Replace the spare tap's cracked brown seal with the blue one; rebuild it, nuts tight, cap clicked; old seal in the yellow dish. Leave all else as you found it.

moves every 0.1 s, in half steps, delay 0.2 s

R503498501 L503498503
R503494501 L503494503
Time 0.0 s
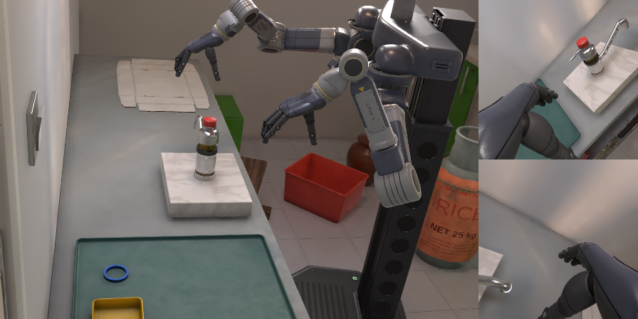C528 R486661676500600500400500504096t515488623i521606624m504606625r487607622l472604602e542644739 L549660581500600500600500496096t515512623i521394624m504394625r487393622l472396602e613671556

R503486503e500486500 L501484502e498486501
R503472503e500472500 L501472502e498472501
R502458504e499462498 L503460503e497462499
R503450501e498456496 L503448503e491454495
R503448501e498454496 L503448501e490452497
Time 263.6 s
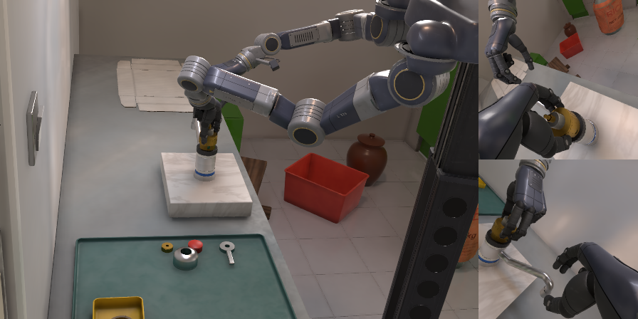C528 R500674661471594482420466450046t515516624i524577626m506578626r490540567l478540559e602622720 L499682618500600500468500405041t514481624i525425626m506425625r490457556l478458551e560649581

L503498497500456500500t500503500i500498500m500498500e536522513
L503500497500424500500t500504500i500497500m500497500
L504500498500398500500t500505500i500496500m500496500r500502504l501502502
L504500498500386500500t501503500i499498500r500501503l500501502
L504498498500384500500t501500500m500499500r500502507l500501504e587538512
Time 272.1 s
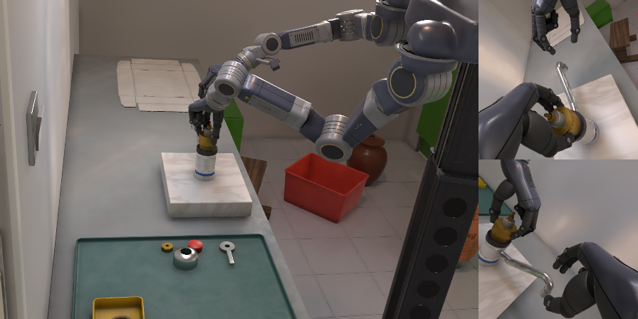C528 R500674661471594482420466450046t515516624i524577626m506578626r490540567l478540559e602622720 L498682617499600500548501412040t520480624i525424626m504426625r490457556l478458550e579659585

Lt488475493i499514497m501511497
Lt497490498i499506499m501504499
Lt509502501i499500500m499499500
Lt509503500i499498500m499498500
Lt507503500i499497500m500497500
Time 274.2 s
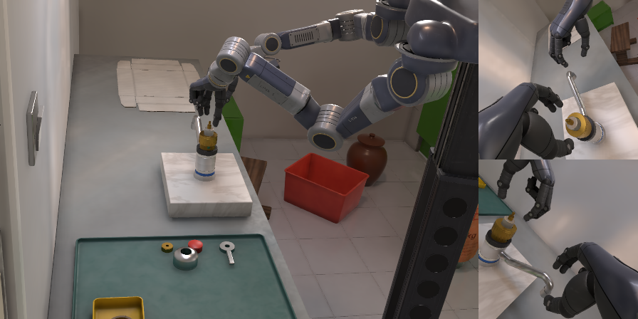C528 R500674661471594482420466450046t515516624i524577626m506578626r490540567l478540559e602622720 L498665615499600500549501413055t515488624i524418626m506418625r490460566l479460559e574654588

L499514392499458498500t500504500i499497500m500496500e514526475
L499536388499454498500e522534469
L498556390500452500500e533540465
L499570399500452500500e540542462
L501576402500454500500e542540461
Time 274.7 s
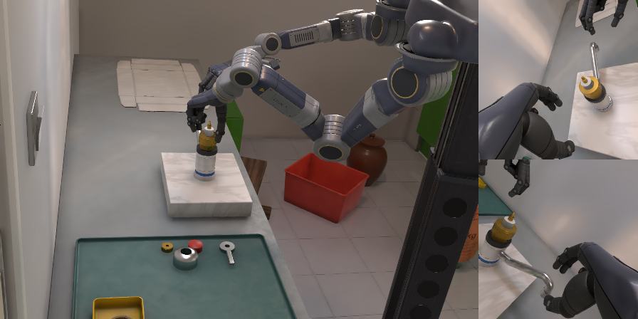C528 R500674660471594482420466450046t515516624i524577626m506578626r490540567l478540559e602622720 L498671586500600500579500439062t515492624i523415626m506415625r490460566l479460559e579661582

L502576404500454500500e542536461
L500576405500454500500e539530464
L499578403500454500500e536524466
L498576401498454501500
L500572400498454501500
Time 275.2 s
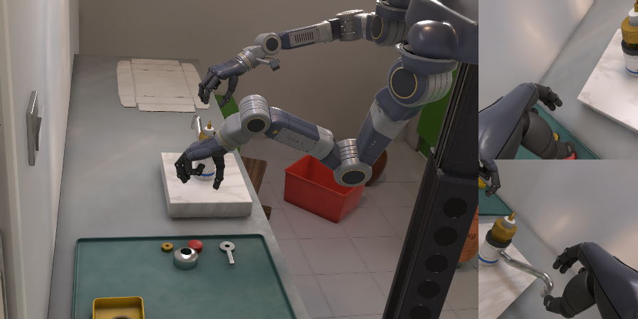C528 R500674661471594482420466450046t515516624i524577626m506578626r490540567l478540559e602622720 L497689563500600501597500474062t515492624i523415626m506415625r490460566l479460559e588669574

L502564404500456500500
L501552409500460500500
L500534426500470500500
L501518450498480501500e488494507
L500508474498488501500e490494508
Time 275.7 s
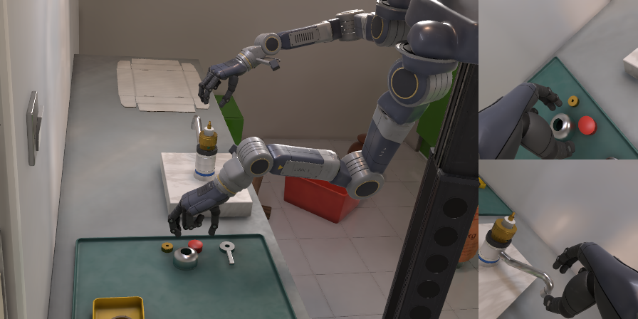C528 R500674660471594482420466450046t515516624i524577626m506578626r490540567l478540559e602622720 L497707537500600501599500514062t515492624i523415626m506415625r490460566l479460559e593673567

hold
hold
hold
hold
hold
hold
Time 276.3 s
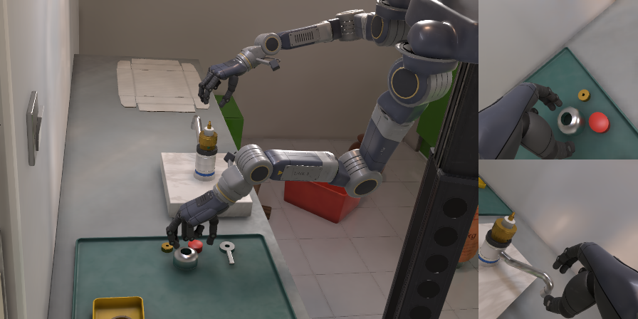C528 R500674660471594482420466450046t515516624i524577626m506578626r490540567l478540559e602622720 L497708533500600500598500522062t515492624i523415626m506415625r490460566l479460559e592672567

hold
L502500499
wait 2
L492508497
L482520494
L485536495
L493546499t500495500i500502500m500504500
L499542498t500489500i500510500m500511500
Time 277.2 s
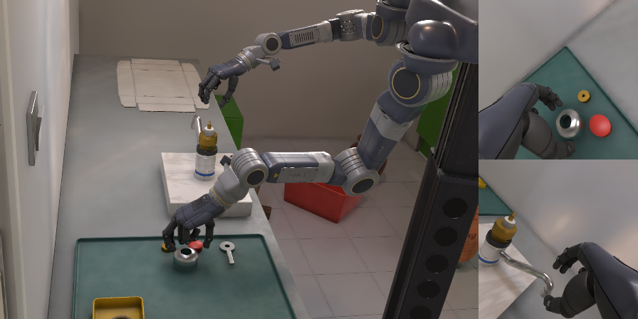C528 R500674660471594482420466450046t515516624i524577626m506578626r490540567l478540559e602622720 L494712532500600500598500521062t515492624i523415626m506415625r490460566l479460559e590672568

L501528497t500494500
L503514497t500501500i500500499m500500499
Lt500492499i500501499m500502499r500500499
Lt501483498i500505499m500505498r500500497l500500498
L502500499t501478496i499509499m500509498
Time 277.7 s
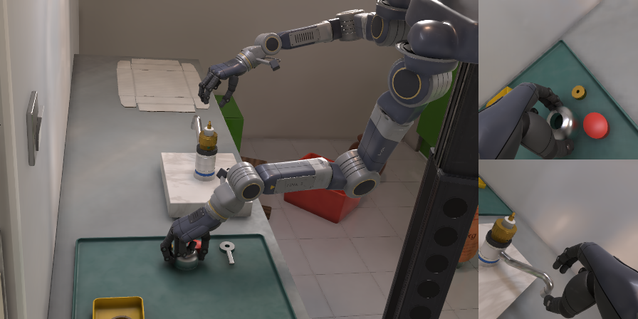C528 R500674660471594482420466450046t515516624i524577626m506578626r490540567l478540559e602622720 L494719532500600500598500522054t515489624i524420625m506420625r490460566l479460559e591672566

Lt501480497i499510499m500510498r500500497l501500497
Lt501479497i499512499m500511498r500500497
L502496499l501499498
L502480499t502479497i499511499r500500497l500500498
L501456502
L502432510r500499497l500500498e484490519
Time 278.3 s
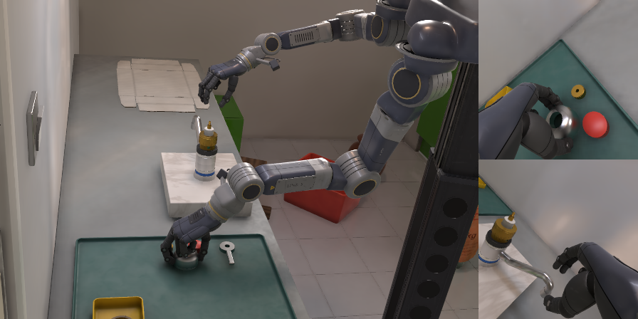C528 R500674660471594482420466450046t515516624i524577626m506578626r490540567l478540559e602622720 L494720532500600500598500522050t515486624i524420625m506421625r490460561l479460556e591672566

L504418526e485488528
L506416556r500499498l500499498
L506422584
L508426598
L509426602r500499499l500499499
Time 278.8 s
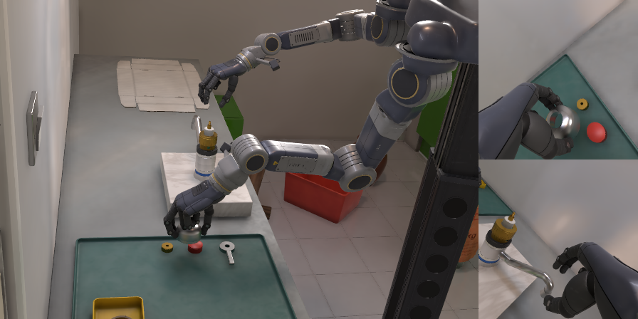C528 R500674660471594482420466450046t515516624i524577626m506578626r490540567l478540559e602622720 L494702539500600500598500522050t515486624i524420625m506421625r490459558l478460553e589671571

L510426604e497472551
L508426605e493466557
L508426605502502499500r499498499e490462556
L508428603e492460553
L508428603e492456553
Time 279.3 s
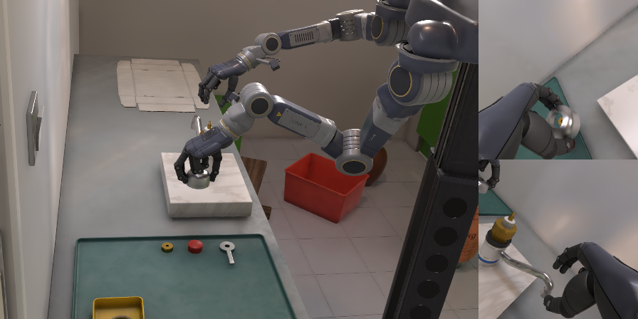C528 R500674661471594482420466450046t515516624i524577626m506578626r490540567l478540559e602622720 L496682567500600500598501522050t516486624i524420625m506421625r490458556l478458551e590665583

L508432605e493454552
L508448605
L508468605
L509488600
L509504591500502500500
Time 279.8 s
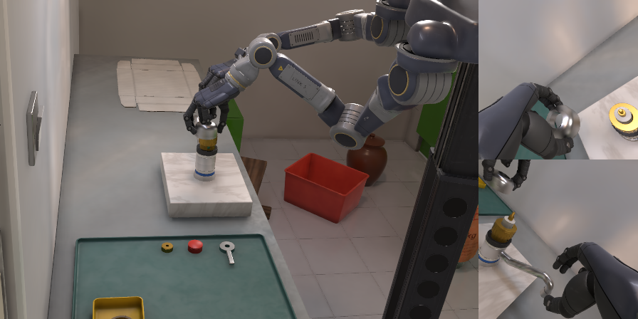C528 R500674661471594482420466450046t515516624i524577626m506578626r490540567l478540559e602622720 L497664596500600500598500521050t516486624i524420625m506421625r489457556l478458551e589654597

L508526566
L504542535
L503548512e510512494
L503542501
L503524497
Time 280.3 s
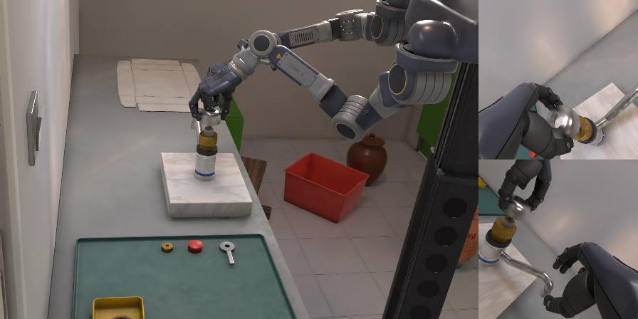C528 R500674661471594482420466450046t515516624i524577626m506578626r490540567l478540559e602622720 L499669618500600500598500520050t516486624i524420625m506421625r489457556l478458551e592652599

hold
hold
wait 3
L501496497
hold
hold
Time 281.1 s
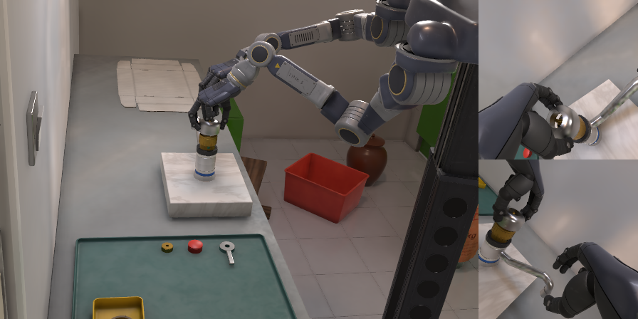C528 R500674661471594482420466450046t515516624i524577626m506578626r490540567l478540559e602622720 L499674618500600500598500520050t516486624i524420625m506421625r489457556l478458551e593653598

hold
L503502497
L502506495
L502508495
L502510495
L501510497
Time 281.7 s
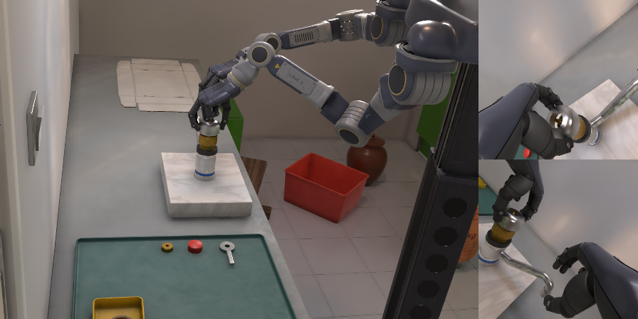C528 R500674661471594482420466450046t515516624i524577626m506578626r490540567l478540559e602622720 L499674618500600500598500520050t516486624i524420625m506421625r489457556l478458551e593654598

L501510497
L503510497
L503510497
L501510497
L501510497
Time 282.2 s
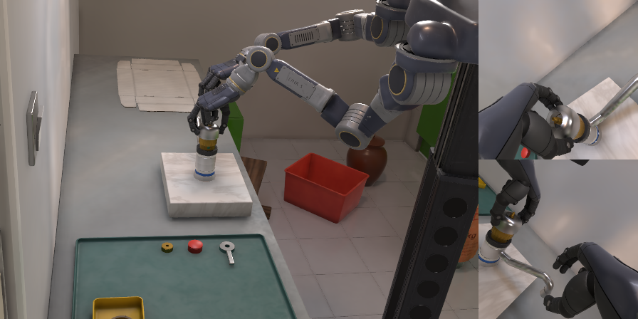C528 R500674661471594482420466450046t515516624i524577626m506578626r490540567l478540559e602622720 L499677617500600500598500520050t516486624i524420625m506421625r489457556l478458551e594655597

L501510497
L504510498
L503506497
hold
L501498497
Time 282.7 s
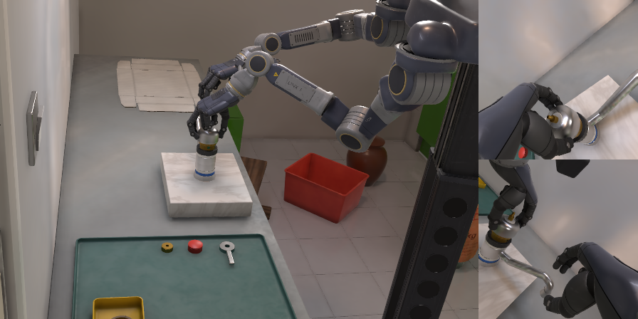C528 R500674661471594482420466450046t515516624i524577626m506578626r490540567l478540559e602622720 L499680617500600500598500520050t516486624i524420625m506421625r489457556l478458551e594656596

hold
Lt502481497i499510499m500509499
Lt501491499i499504500m500504500
Lt500501500i500499500m500500499
Lt500502500i500498500m500498500
Lt500503500i500497500m500497500
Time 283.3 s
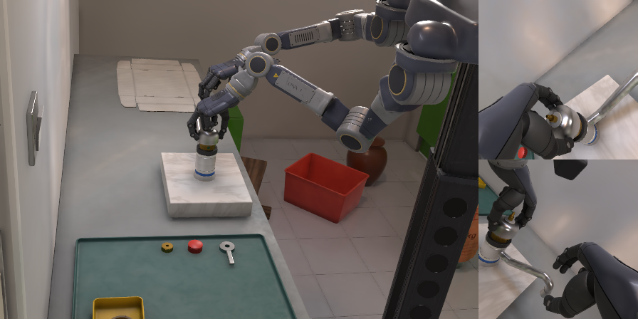C528 R500674661471594482420466450046t515516624i524577626m506578626r490540567l478540559e602622720 L499681617500600500598500520051t516486624i524420626m506420626r489457556l478458551e594656596

Lt500503500i500496500m500496500
Lt499504500r500501502l500501501
Lm500498500r500502506l501502505
Lt499501500m500499500r500501504l500501503
Lm500499500r501503504l501501505
